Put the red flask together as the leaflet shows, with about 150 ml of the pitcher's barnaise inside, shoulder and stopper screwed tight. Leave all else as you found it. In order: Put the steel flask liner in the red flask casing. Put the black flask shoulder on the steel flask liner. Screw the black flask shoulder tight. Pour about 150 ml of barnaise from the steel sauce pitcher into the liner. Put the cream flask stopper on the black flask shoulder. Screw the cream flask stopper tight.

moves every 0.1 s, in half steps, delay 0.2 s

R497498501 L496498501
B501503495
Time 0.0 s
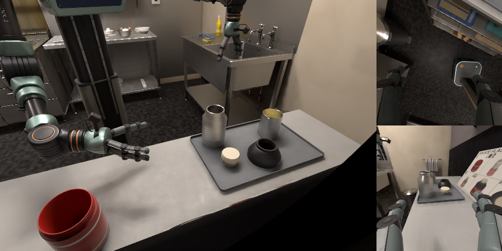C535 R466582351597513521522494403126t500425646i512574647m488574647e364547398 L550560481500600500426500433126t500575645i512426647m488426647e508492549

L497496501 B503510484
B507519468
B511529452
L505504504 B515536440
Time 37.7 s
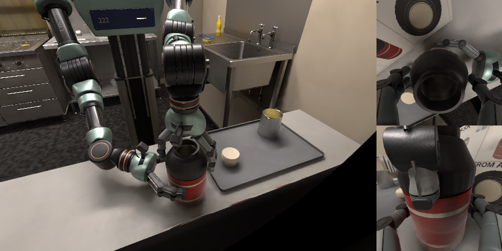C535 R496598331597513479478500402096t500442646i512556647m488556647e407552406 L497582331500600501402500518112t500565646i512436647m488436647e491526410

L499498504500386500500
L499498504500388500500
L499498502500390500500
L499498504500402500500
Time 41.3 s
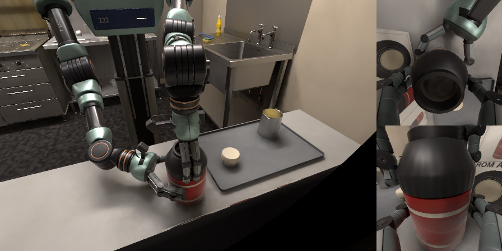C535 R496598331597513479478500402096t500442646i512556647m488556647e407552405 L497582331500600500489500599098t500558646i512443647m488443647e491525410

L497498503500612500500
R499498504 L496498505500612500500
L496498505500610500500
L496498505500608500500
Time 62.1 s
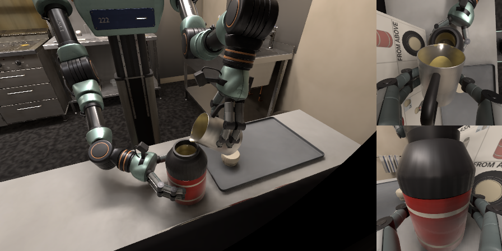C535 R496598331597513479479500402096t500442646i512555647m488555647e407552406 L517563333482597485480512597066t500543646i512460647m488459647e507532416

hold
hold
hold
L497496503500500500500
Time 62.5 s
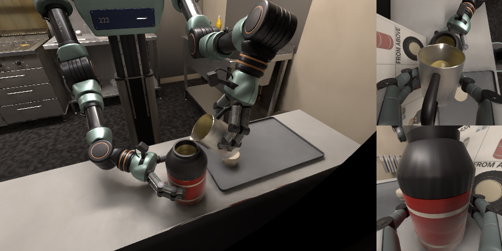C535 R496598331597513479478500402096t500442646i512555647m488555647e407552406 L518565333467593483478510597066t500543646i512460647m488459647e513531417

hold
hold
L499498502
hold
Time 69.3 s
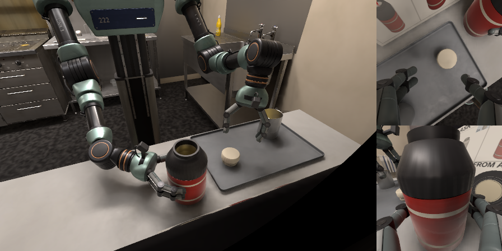C535 R496598331597513479478500402096t500442646i512555647m488555647e407552406 L541589363487597481403492525085t500552645i512449647m488450647e524554448

L466512474521490486500
L480506485514492490500
L492502493
L498500499
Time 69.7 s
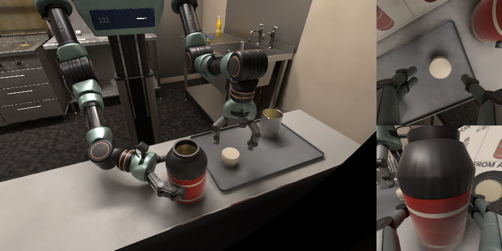C535 R496598331597513479478500402096t500442645i512555647m488555647e407552406 L533592357499600499401499515085t500552645i512449647m488450647e510550433

hold
hold
hold
hold
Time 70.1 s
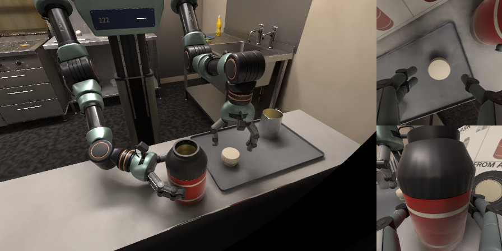C535 R496598331597513479478500402096t500442646i512555647m488555647e407552406 L533592356500600500401500514085t500552645i512449647m488450647e509549431

hold
L501500503
hold
hold
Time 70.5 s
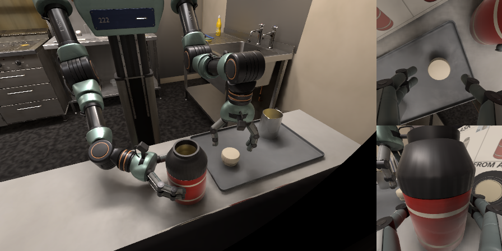C535 R496598331597513479478500402096t500442646i512555647m488555647e407552406 L533592356500600500401500514085t500552645i512449647m488450647e509549431

L499502502t500497500i500501500
L499522502t500493500i500505500m500504500
L499546502
L497552501t500497500i500505500m500504500
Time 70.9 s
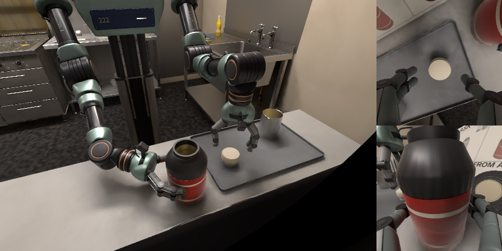C535 R496598331597513479478500402096t500442646i512555647m488555647e407552406 L533593356500600500401500514083t500550645i512450647m488450647e509549431

L497542501i500504500m500505500
L497522501500500500500
L499508502t500499500i500502500
Li500503500m500502500
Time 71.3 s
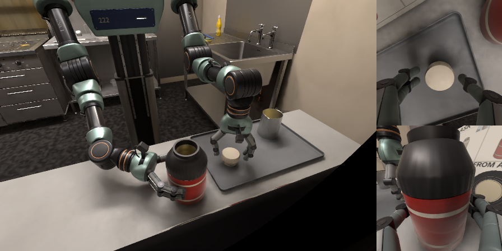C535 R496598331597513479478500402096t500442645i512555647m488555647e407552406 L533603356500600500401500514073t500546645i512455647m488455647e508549432

Lt500491500i500508500m500507500
Lt500497500i500502500m500502500
Lt500501500i500498500m500499500
hold
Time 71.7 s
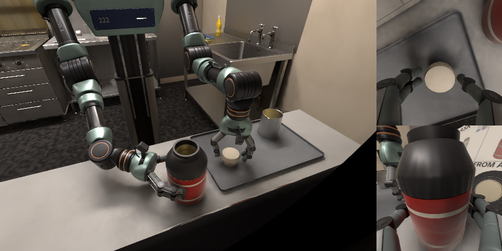C535 R496598331597513479478500402096t500442646i512555647m488555647e407552406 L533604356500600500401500514064t500541646i512460647m488460647e509549432

hold
Lt500495500i500505500m500505500
Lt500488500i500512500m500512500
Lt500488500i500512500m500512500
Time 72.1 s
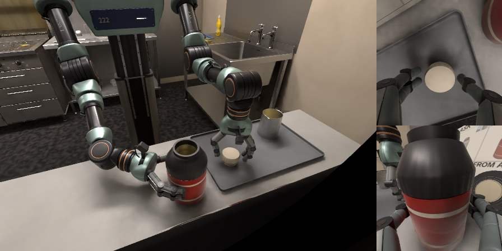C535 R496598331597513479478500402096t500442646i512555647m488555647e407552406 L533604356500600500401500514069t500544645i512457647m488458647e509550432

Lt500499500i500501500m500501500
Lt500491498i500506499m500506499
Lt500478494i500515496m500516496
Lt500467489i500525494m500525493
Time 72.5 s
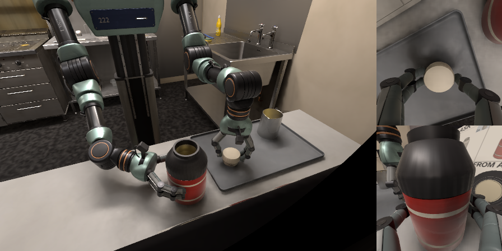C535 R496598331597513479478500402096t500442646i512555647m488555647e407552406 L533604356500600500401500514053t500536646i512466647m488466647e509550432

Lt500469489i500524493m500525493
L497494501t500468488i500527493m500527492
L496472499498498499500
L492444491498492499500
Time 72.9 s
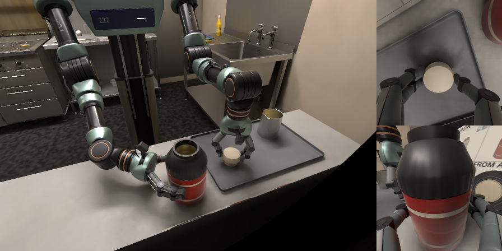C535 R496598331597513479478500402096t500442646i512555647m488555647e407552406 L533604356500600500401500514050t500533645i512466646m488466646e509550432

L483422474494480498500
L474410458490470499500
L470404450488464498500
L470402450488464498500
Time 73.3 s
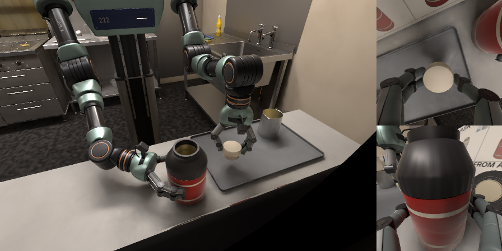C535 R496598331597513479478500402096t500442646i512555647m488555647e407552406 L531592352501600497400501504049t500533645i512466646m488466646e508548430

L468404451488464498500
L463406452488464498500
L453410451492462499500
L439422455497464501500
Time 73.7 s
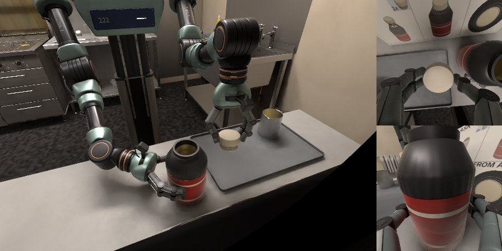C535 R496598331597513479478500402096t500442645i512555647m488555647e407552406 L525572341504599489402501478049t500533645i512466646m488466646e503541422

L417442458504468506500
L405470469512474508500
L409494481516480509500
L427508493516486508500
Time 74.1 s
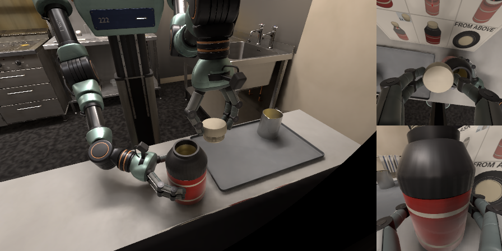C535 R496598331597513479478500402096t500442646i512555647m488555647e407552406 L511558332504599490411500455049t500533645i512466646m488466646e496530413

L460520501511494506500
L482522503505498504500
L497516503
hold
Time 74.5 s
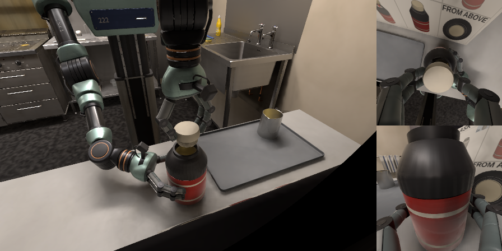C535 R496598331597513479479500402096t500442645i512555647m488555647e407552406 L498560331501600500415501448049t500533645i512466646m488466646e491521408

hold
hold
L497510501
L497520501
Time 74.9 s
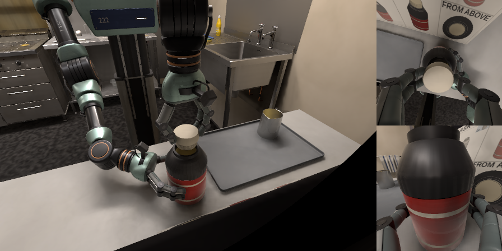C535 R496598331597513479478500402096t500442646i512555647m488555647e407552406 L498562331500600501415500447049t500533645i512466646m488466646e491521408

L497524501
L499520502
L499518504
L499512504
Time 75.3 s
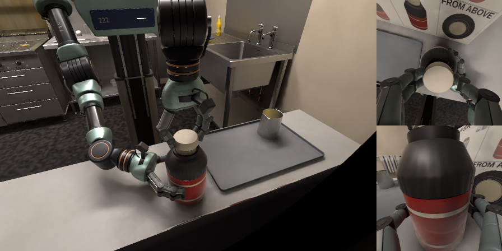C535 R496598331597513479478500402096t500442645i512555647m488555647e407552406 L497566330500600501415500447049t500533645i512466646m488466646e491521408

L499506502
L499506502501504498500
L499504502500528500500
L499504504500558500500
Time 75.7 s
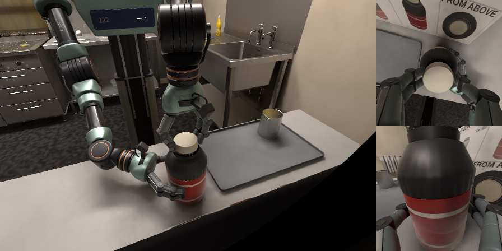C535 R496598331597513479478500402096t500442646i512555647m488555647e407552405 L497568330500600501415501448049t500533645i512466646m488466646e491522409

L499504504500586500500
L499504504500604500500
L501504504500608500500
L501504504500612500500
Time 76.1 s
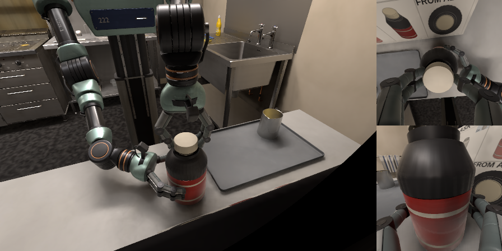C535 R496598331597513479478500402096t500442646i512555647m488555647e407552405 L497568331501600500401501490049t500533645i512466646m488466646e490523409

L501504504500614500500
L501504504500614500500
L501504504500614500500
L501504504500614500500
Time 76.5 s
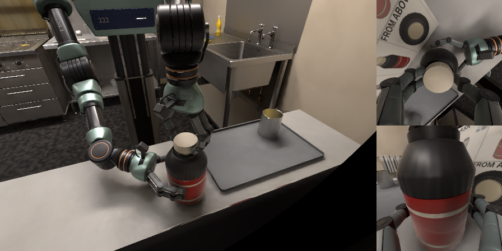C535 R496598331597513479478500402096t500442646i512555647m488555647e407552405 L497568331501600499422501563049t500533645i512466646m488467646e490524410

L503504505500612500500
L503504505501612498500
L503504503501614498500
L501504503501614498500
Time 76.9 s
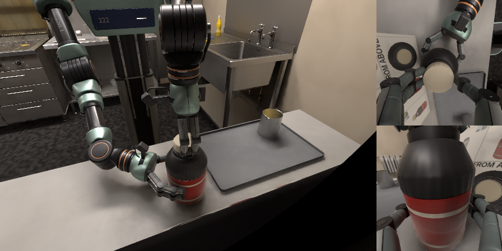C535 R496598331597513479478500402096t500442646i512555647m488555647e407552405 L497568331500600499481501598049t500533645i512466646m488467646e490525410

L503504503500614500500
L503502503500612500500
L501502503502612501500
L502502501501614498500
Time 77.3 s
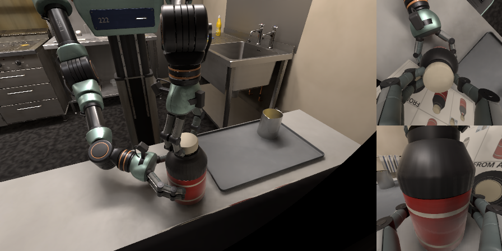C535 R496598331597513479478500402096t500442646i512555647m488555647e407552405 L498568331499600499565502576049t500533645i512466646m488466646e490525410

L502502501500612500500
L501502503500614500500
L502502501500612500500
L500502500501614498500
